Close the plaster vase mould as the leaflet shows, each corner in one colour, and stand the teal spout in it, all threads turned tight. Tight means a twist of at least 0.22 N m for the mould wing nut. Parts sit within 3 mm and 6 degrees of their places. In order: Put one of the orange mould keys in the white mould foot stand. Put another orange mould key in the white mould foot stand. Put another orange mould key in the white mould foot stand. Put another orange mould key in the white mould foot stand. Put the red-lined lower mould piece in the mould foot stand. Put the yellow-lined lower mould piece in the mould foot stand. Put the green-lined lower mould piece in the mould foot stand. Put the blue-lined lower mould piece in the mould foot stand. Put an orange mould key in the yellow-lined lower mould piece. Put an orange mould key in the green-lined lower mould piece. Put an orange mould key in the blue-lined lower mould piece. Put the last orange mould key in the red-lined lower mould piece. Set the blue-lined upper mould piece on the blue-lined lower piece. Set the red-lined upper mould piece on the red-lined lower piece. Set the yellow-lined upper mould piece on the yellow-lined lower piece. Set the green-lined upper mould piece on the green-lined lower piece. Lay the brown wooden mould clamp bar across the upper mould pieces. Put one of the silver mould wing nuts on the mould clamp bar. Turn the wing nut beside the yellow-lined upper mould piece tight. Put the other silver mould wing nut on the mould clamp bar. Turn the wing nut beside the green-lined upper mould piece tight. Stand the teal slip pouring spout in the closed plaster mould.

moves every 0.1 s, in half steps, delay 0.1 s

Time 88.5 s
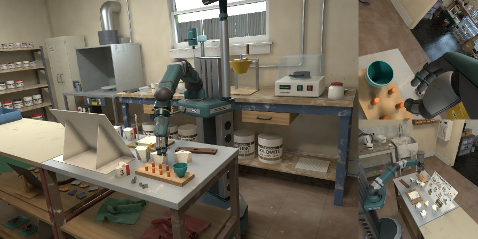C515 R475606511498600501479500402019t516532623i523566624m506566624e499532624

R518550471499496502500t499494502i500501501m500501501
R513552480t500505499i500498499m500498499
R508548489500498500500t500499500i500499500m500499500
R505526496t500503499i500497499m500498499
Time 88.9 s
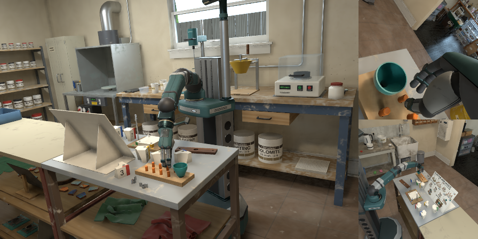C515 R479617506498600501482501402018t515532624i523564625m506564625e500545620

R501508498t501506498i500496499m500496499
Rt500498501i500500501m500500501
Ri500502501
Rm500502501
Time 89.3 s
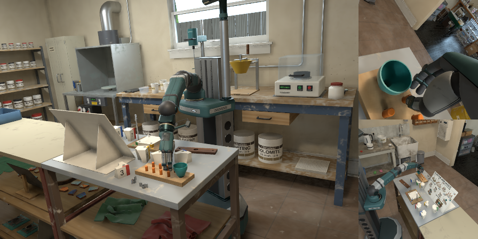C515 R479620506498600501482501402015t515533624i524563625m506563625e500548619

hold
R499502502
R495506502
R495516502
R496528503
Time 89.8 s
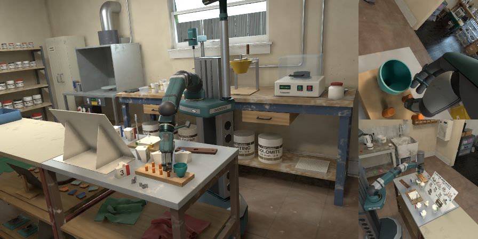C515 R479620506497600501482500402019t515530625i523564625m506564625e500548619

R499526502
R500512500498500499500
hold
hold
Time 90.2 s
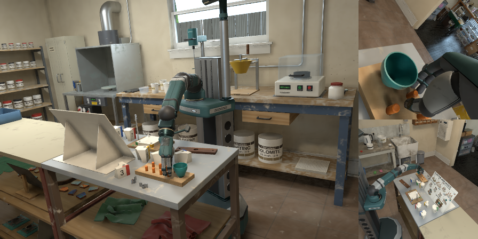C515 R478625506497600501482500402019t515530625i523564625m506564625e500550619

R500500500500500500500t500506500i500495500m500495500
hold
Rt500506500i500495500m500495500
Rt500505500i500495500m500495500
